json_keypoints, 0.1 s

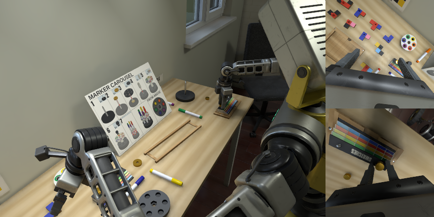R 427 -399 48, 0 0 -100, -71 71 0, 33. L 491 478 222, 43 25 -87, 50 -87 0, 110. Base. Camera 46 621 732, 51 -66 -56, -80 -60 -3
{"right": {"points": [426.7, -399.4, 167.6, 445.9, -418.2, 47.6, 408.1, -380.3, 47.6]}, "left": {"points": [438.5, 447.7, 325.6, 523.0, 421.5, 221.6, 458.1, 534.2, 221.9]}, "base": [0.0, 0.0, 0.000]}

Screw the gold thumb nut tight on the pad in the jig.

{"right": {"points": [426.7, -399.4, 172.6, 445.9, -418.2, 52.6, 408.1, -380.3, 52.6]}}
